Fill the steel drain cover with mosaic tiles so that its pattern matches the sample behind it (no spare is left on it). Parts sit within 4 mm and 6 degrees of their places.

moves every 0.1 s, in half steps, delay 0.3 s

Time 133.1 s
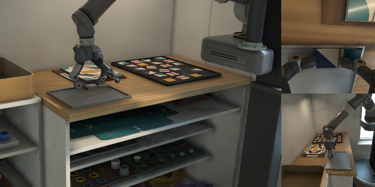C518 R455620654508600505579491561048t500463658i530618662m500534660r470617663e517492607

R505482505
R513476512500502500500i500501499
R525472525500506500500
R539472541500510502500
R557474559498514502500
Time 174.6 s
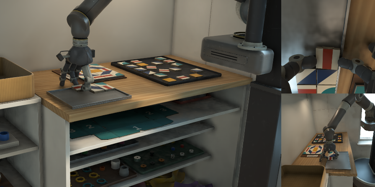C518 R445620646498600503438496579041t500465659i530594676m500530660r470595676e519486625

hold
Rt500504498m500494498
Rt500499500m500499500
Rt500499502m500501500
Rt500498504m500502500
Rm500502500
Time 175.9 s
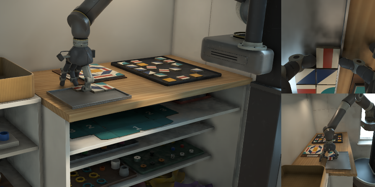C518 R445620646498600503438496579044t500465660i530596675m500532660r470596676e519486625

R504482504500498500500t500499500i500512494m500502500r500512493
R509476513500496500500t500498500i500519489r500519489
R519472530500490500500i500517490r500520488e515476512
R531472548498484498500t500498501i500516489r500514490
R544474568498476498500i500512492r500509493
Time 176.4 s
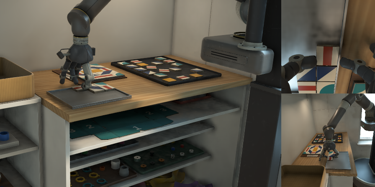C518 R446617647498600503438496578045t500465658i530598674m500534661r470600674e520484625

R558476589498470500500r500506495
R565478600498466500500i500504497
R566482604500466498500
R564488602500466498500i500501499
R564492602498466498500r500500499
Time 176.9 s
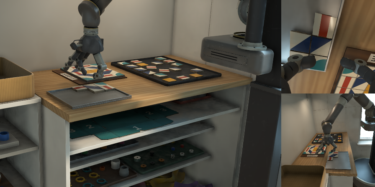C518 R458609665498600502422497563048t500463658i530623658m500535661r470624658e529474639

R566494604498466498500
R566496603500466498500i500502498r500501498
R566498603500464498500r500503497
R566498603500464498500r500503497
R564498604500466500500
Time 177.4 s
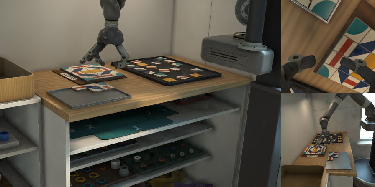C518 R476607693498600501406498533048t500463659i530623659m500535661r470621661e541470658

R564498604500466500500r500503497
R566500603500466498500r500503497
R567502601500466498500r500506494
R564504602500466498500
R564508602500464498500
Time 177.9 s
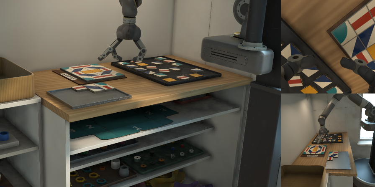C518 R494606722499600500400499499048t500463659i530623659m500535661r470618663e553472676

R566512603500464500500
R566514603500466500500
R563516598502468500500
R556518589502470498500
R547518576502474498500
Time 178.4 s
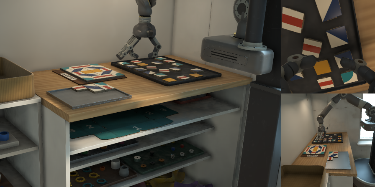C518 R513608750500600499406500466048t500463659i530623659m500535661r470619662e565481692

R537518561502478500500
R527516543502484500500
R517512526502492500500
R509510513502496500500
R505506507
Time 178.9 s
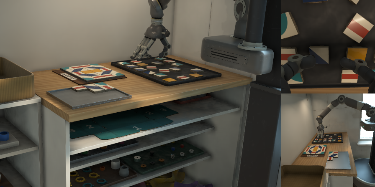C518 R526613770501600500417501444048t500463659i530623659m500535661r470619662e571491700

R502504502
R500502500500500500500
hold
hold
R500508500
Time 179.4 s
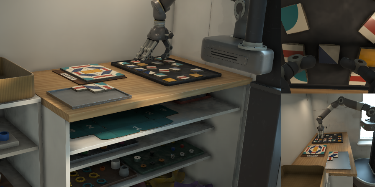C518 R529615774501600501419501441048t500463659i530623659m500535661r470619662e572494702

R498516500
R498522500
R498520500
R500514500
R500510500r500506495
R500508500500500498500r500506495
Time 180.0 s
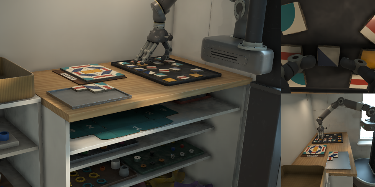C518 R528619774501600501420501441048t500463659i530623659m500535661r470619662e572497703

Rr500505495
Ri500502498r500501499
Ri500502498r500500499
Rt500504499m500496499r500499500
Rm500495499
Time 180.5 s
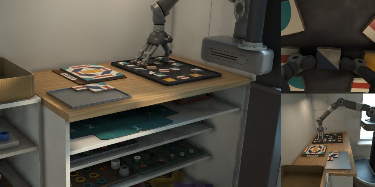C518 R528621774501600500419501441048t500463659i530623658m500535661r470625657e572498704

Ri500502498
Rt500498501m500499500
Rt500501500i500500499m500496499r500499501
Ri500498502r500498503
Rt500502499i500497502m500495499r500497504
Rt500504498i500498501m500494498r500494505
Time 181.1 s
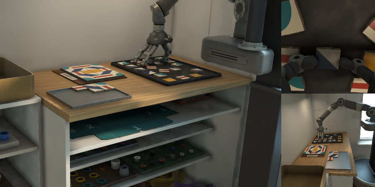C518 R528621774501600501419501441043t500465658i530623659m500532660r470624656e571498704

Ri500499501r500494505
Ri500501499m500494499r500494505
R502502500t500504499i500501499r500492506
Rt500505498i500499500m500493498
Ri500495503m500492497r500494504
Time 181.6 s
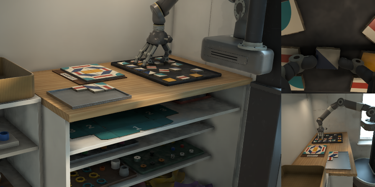C518 R528621774501600501419501441041t500466658i530616664m500530660r470620661e572498704

R500500500t500506498i500493505m500491497r500493505
Ri500492505r500492505
R502498500t500507497i500492505m500489496r500492505
R502498502t500508497i500492505r500492505
R502496502i500492505m500488496r500492505
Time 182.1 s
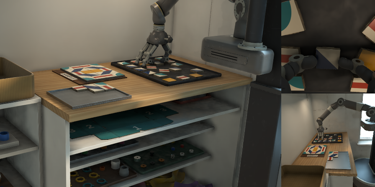C518 R528620774500600500419501441041t500466658i530613666m500530660r470613666e572498704

R500492500i500492505r500492505
R500488500i500492505r500492505
R500482500t500506498i500492504m500491497r500492504
R500478500t500505498i500494503m500493497
R498476498t500504498i500497501m500494498
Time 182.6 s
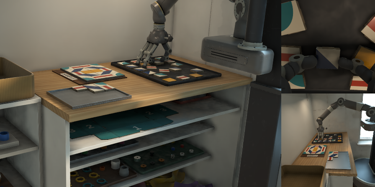C518 R528619774501600500419501441041t500466658i530604672m500530660r470604672e572496703

R495474491500502500500
R488472482500506500500i500502499r500502499
R477472469500510500500
R467476452500514500500
R456478432498522500500
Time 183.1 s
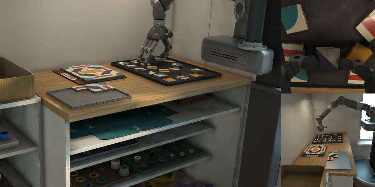C518 R528613773501600501419501442041t500466658i530597675m500530660r470597675e572491701

R447480419498526500500t500505498i500499500m500492497r500499500
R442484415500526500500t500506498i500498501m500491497r500498501
R442488413498528500500t500507498i500497501m500490496r500497501
R442492413498528502500i500497501m500489496
R442496413500528502500t500508497m500488495r500498501
